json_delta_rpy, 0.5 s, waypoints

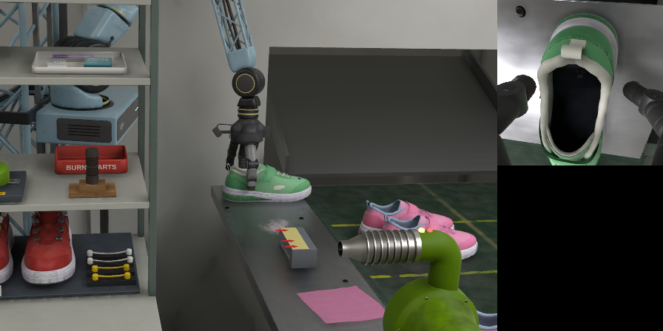R 493 164 59, 3 -12 -99, -25 96 -12, 95, tips 0 -60 176, 30 124 157, 0 58 178, -30 124 157. Base. Camera 610 -2107 802, -5 95 -30, 100 6 4

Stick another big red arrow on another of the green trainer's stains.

{"arm": {"position": {"x": 2.9, "y": -13.8, "z": 98.0}, "rotation": {"roll": 4.6, "pitch": 0.8, "yaw": -3.0}, "grip": 0.56, "thumb": {"thumb_x": 0.0, "thumb_y": 6.5, "thumb_z": 0.0}, "index": {"index_x": 0.0, "index_y": 0.0, "index_z": 0.4}, "middle": {"middle_x": 0.0, "middle_y": -7.0, "middle_z": 0.0}, "ring": {"ring_x": 0.0, "ring_y": -0.5, "ring_z": 0.2}}}
